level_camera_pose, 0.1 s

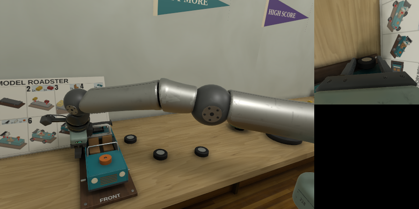R -278 356 573, -27 89 38, -35 -45 82, 64. Base. Camera 1250, 1 31 95, 100 -3 0
R430589393473589538465455582064 B500500500

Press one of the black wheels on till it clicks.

R430589393473589538465455582069
